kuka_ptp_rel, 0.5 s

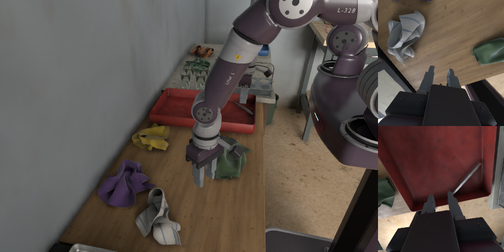R joints 25 41 18 114 0 7 -23, 362 -328 883, 1 -1 -100, -2 -100 1, 34. L joints 3 19 57 79 1 24 -36, 424 205 897, 1 0 -100, -54 -84 0, 34. Torso joints 774. Base. Camera 319 734 1419, 22 -81 -55, -97 -26 -2

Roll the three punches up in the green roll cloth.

R: PTP_REL {A1 -7.31, A2 -2.17, A3 1.80, A4 3.92, A5 -2.81, A6 -3.46, A7 -10.73}
L: PTP_REL {A1 -5.98, A2 -1.74, A3 2.35, A4 3.03, A5 -1.11, A6 -3.57, A7 -5.27}
L: GRIP(34.1)
